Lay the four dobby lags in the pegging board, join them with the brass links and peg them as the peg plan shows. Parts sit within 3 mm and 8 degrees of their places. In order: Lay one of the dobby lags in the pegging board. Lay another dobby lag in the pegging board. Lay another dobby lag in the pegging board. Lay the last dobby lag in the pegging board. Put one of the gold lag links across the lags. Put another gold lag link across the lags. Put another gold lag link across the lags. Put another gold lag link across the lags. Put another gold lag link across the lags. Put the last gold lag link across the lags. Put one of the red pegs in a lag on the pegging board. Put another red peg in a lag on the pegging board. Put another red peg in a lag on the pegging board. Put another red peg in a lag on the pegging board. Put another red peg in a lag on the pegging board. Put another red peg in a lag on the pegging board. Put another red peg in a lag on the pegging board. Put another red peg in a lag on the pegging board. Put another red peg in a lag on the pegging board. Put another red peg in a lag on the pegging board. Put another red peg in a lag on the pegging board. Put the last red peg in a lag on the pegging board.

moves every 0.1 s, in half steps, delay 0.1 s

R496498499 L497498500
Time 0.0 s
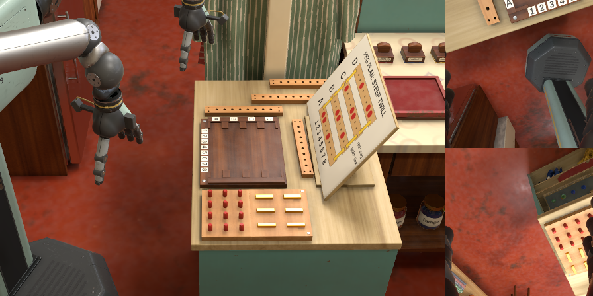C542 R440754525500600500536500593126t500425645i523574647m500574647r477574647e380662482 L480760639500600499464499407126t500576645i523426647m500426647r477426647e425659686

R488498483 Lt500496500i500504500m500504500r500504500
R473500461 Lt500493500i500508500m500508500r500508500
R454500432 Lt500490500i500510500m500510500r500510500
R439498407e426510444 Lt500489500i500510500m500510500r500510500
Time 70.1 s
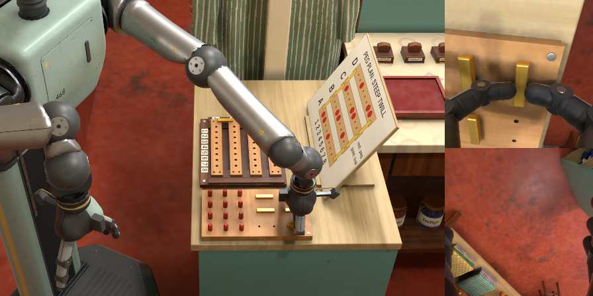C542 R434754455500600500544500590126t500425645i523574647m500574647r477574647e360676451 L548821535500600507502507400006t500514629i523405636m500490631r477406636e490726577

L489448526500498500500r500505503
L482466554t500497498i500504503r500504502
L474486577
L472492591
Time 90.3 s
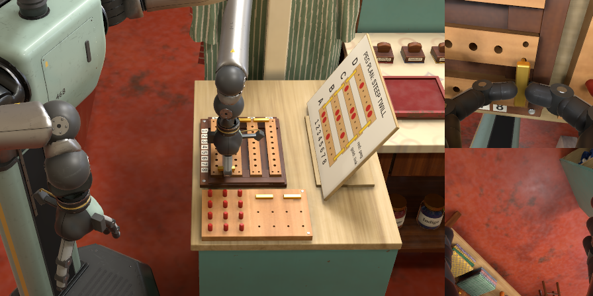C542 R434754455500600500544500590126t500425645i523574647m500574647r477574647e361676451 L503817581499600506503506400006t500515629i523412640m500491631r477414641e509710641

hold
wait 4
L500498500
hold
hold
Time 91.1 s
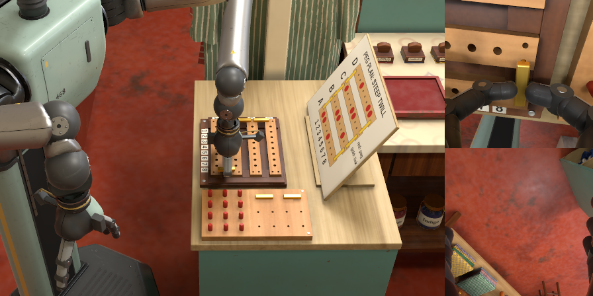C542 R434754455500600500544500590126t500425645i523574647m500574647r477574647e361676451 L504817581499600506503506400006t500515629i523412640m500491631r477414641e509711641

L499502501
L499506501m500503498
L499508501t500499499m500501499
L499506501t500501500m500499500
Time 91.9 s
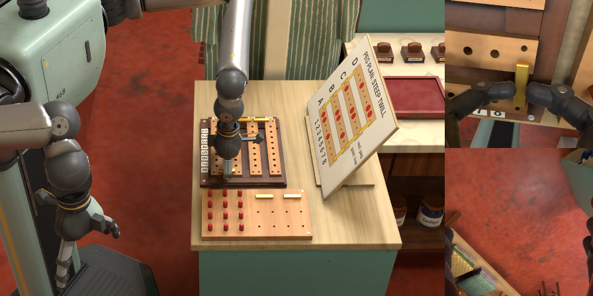C542 R434754455500600500544500590126t500425645i523574647m500574647r477574647e361676451 L504819581499600506503506400008t500516629i523412640m500490631r477414641e509712640

Lt500506500i500494496m500492500r500494496
L500494503t500504500i500490493r500489493
L503478500t500502500i500488492r500487491
L510462493i500491493r500490492
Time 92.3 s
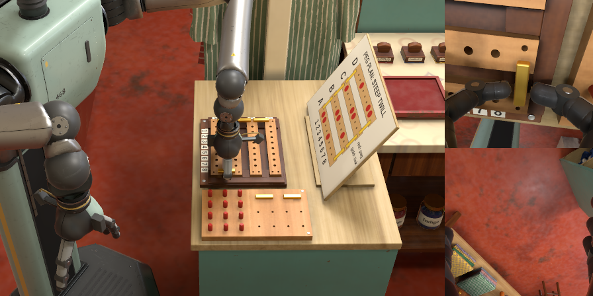C542 R434754455500600500544500590126t500425645i523574647m500574647r477574647e361676451 L504818581499600506503506400019t500520629i523406636m500483631r477406636e509711641

L533468471i500494495r500494495
L558486447i500497497e501488443
L573496434i500496496r500496496
L577498433501502499500r500498498
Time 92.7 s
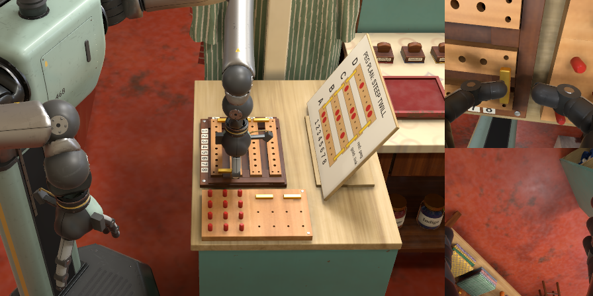C542 R434754455500600500544500590126t500425645i523574647m500574647r477574647e361676451 L513813573499600506503506400020t500520629i523400632m500482631r477399631e509708631

L566502441r500498498
L554508455r500497497
L533518474
L518524487
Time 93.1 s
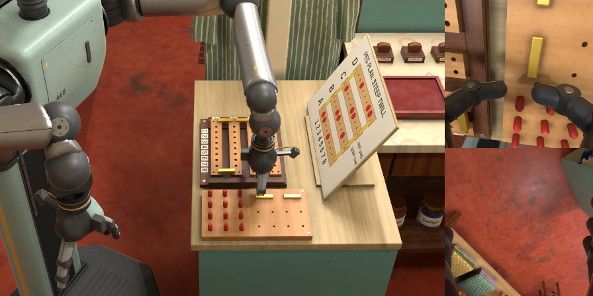C542 R434754455500600500544500590126t500425645i523574647m500574647r477574647e360676451 L527814560499600507502507400020t500520629i523400632m500482631r477400631e508710618

L507518496
Lr500498498
hold
Lr500496496
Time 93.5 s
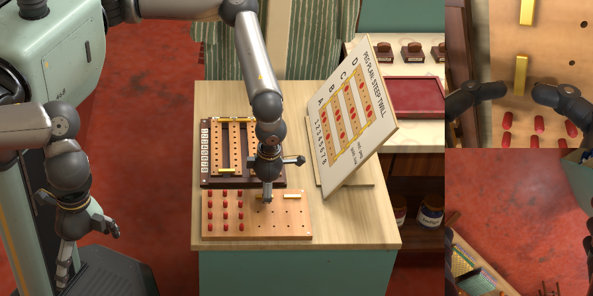C542 R434754455500600500544500590126t500425645i523574647m500574647r477574647e360676451 L529818559500600507502507400020t500520629i523400632m500482631r477401632e508712617

Lr500496496
L499508504r500497497
L499516504t500498500i500497497m500502500
L500520503t500495500m500506500
L499518501t500495500
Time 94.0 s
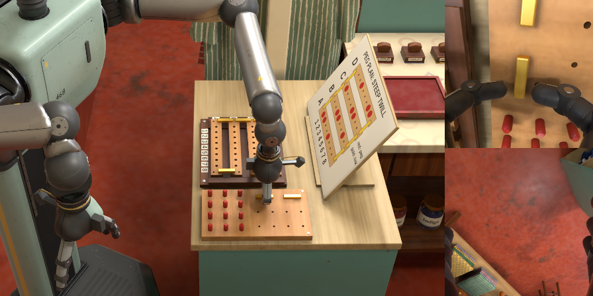C542 R434754455500600500544500590126t500425645i523574647m500574647r477574647e360676451 L529820559500600507502507400019t500520629i523401632m500483631r477401632e508714616

L497510503t500495500m500506500
L499502501t500496500m500506500
Lt500497500m500506500
Lt500496499m500503499
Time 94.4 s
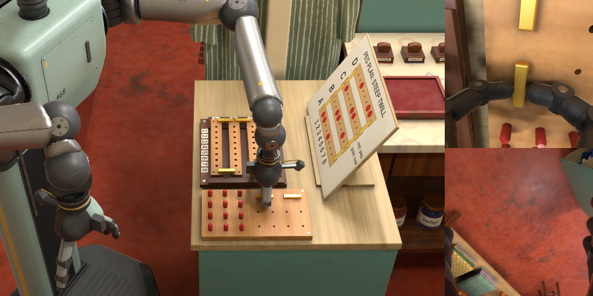C542 R434754455500600500544500590126t500425645i523574647m500574647r477574647e360676451 L529822559500600507502507400007t500515629i523401632m500489631r477401632e508715616

Lt500500499i500497497m500503498r500497497
Lt500499498i500499499m500505496r500499499
Li500502501r500502501
L497498503i500503502r500503502
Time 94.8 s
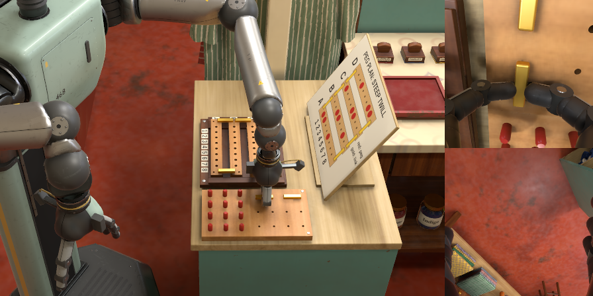C542 R434754455500600500544500590126t500425645i523574647m500574647r477574647e360676451 L529822559500600507502507400006t500514629i523402633m500490630r477402633e508715616

L499486501i500503502m500504498r500503502
L499472501t500498499r500502501
L496456507t500497499i500499500
L491450519
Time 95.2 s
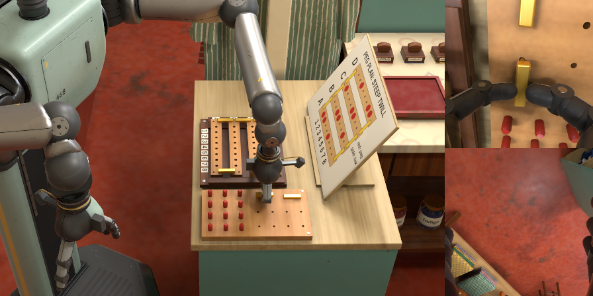C542 R434754455500600500544500590126t500425645i523574647m500574647r477574647e360676451 L528817559500600507502507400006t500515629i523409639m500491630r477410639e508711618

L475464550
L457484581
L456496588i500502501r500496497
L461502576e499494568
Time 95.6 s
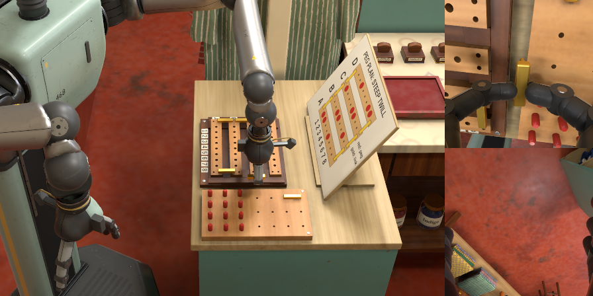C542 R434754455500600500544500590126t500425645i523574647m500574647r477574647e360676451 L521812573500600507502507400006t500515629i523407637m500491630r477410639e509708634

L473510552e498498540
L484516529t500497498i500504502m500504499
L492512512
L497504506i500504502
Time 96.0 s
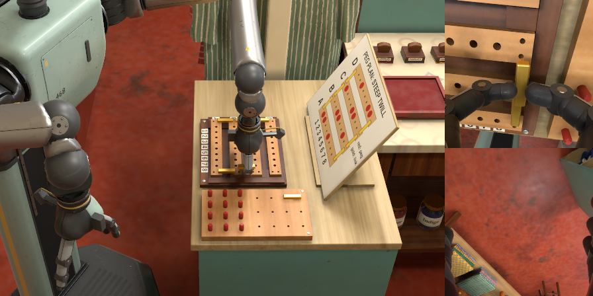C542 R434754455500600500544500590126t500425645i523574647m500574647r477574647e361676451 L517815581500600507502507400006t500515629i523412639m500491631r477410639e509708640

hold
hold
hold
L500500503499500501500
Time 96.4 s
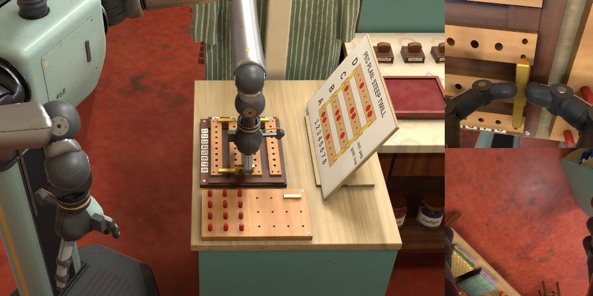C542 R434754455500600500544500590126t500425645i523574647m500574647r477574647e360676451 L517815581500600507502507400006t500514629i523413640m500491631r477410639e509708640

L500502503
L499504504
L499506504
L499506501
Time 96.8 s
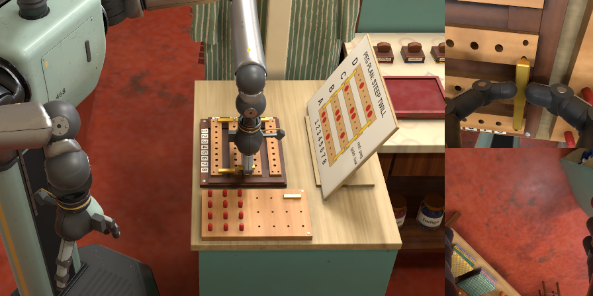C542 R434754455500600500544500590126t500425645i523574647m500574647r477574647e360676451 L517816581499600506502506400006t500514629i523413640m500491631r477410639e509709641

L499506501
hold
hold
hold
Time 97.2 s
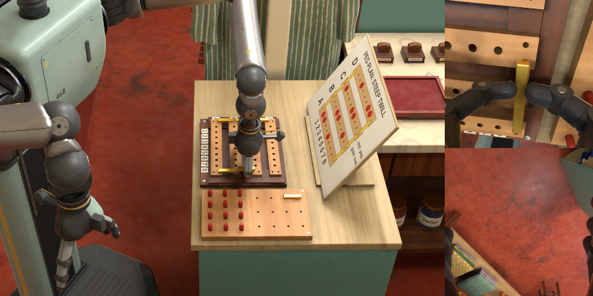C542 R434754455500600500544500590126t500425645i523574647m500574647r477574647e360676451 L517817581499600506502506400006t500514629i523413640m500491631r477410639e509709641

L499502501
L499508501t500498499m500503498r500497498
L499510501t500499499m500501499r500499499
L499508501t500501500m500499500r500499500
hold
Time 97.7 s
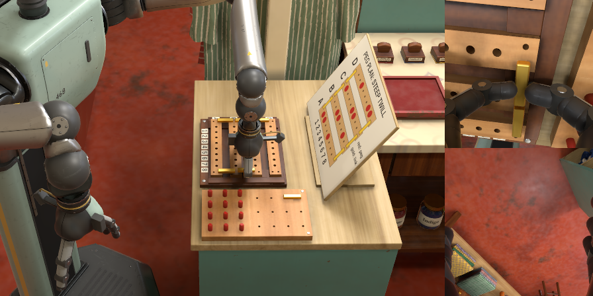C542 R434754455500600500544500590126t500425645i523574647m500574647r477574647e360676451 L517819581499600507502507400006t500514629i523413640m500491631r477409639e509711640

Lt500502500m500499500r500501501
Lt500502500m500498500r500501501
Lt500504500m500496500
Lt500506500i500495497m500491500r500496497
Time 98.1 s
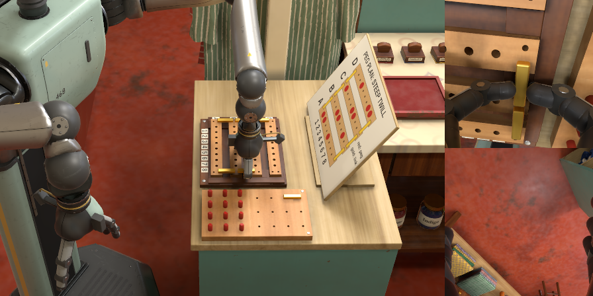C542 R434754455500600500544500590126t500425645i523574647m500574647r477574647e360676451 L517819581499600506502506400010t500517629i523413640m500489631r477410640e509711640

L499494501t500504500i500490494m500493500r500494495
L503476500t500502500i500489493r500495496
L513460493i500490492r500490492
L542468470i500493494
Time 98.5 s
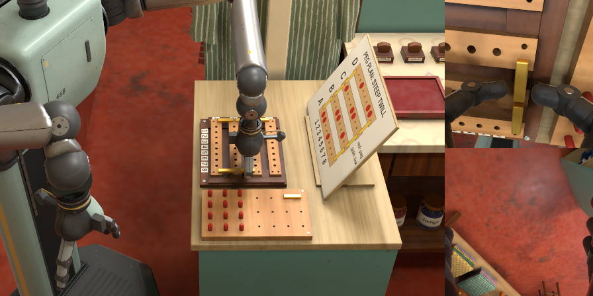C542 R434754455500600500544500590126t500425645i523574647m500574647r477574647e360676451 L519814580499600506502506400020t500520629i523403634m500482631r477408638e509708640

L571486448
L587498437r500493494
L590500434r500496496
L579502442i500499499r500496496
